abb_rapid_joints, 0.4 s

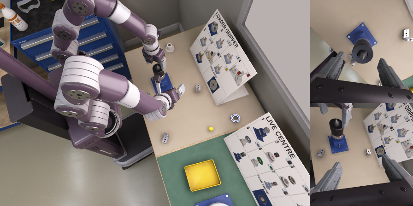R joints 32 1 24 131 80 42 1, 379 -216 301, 50 46 -73, 86 -33 39, 94. L joints -30 34 2 108 0 36 -120, 403 -9 227, -1 0 -100, 50 -87 -1, 81. Torso joints 830. Base. Camera 242 -560 1085, 6 39 -92, 87 -48 -15
T_ROB_R: MoveAbsJ [31.9,1.3,23.8,131.4,79.6,41.8,0.6], vmax, fine, tool0;
T_ROB_R: g_MoveTo 94.0;
T_ROB_L: MoveAbsJ [-29.9,34.2,1.9,108.4,0.2,36.0,-120.2], vmax, fine, tool0;
T_ROB_L: g_MoveTo 81.0;
Set_torso [830.4];
Set_base [0.0,0.0,0.0];

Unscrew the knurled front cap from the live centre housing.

T_ROB_R: MoveAbsJ [31.9,1.2,23.8,131.4,79.6,41.8,0.5], vmax, fine, tool0;
T_ROB_L: MoveAbsJ [-29.6,39.9,5.3,106.8,-0.6,28.0,-119.8], vmax, fine, tool0;
T_ROB_L: g_MoveTo 78.0;
Set_base [0.3,0.2,0.0];
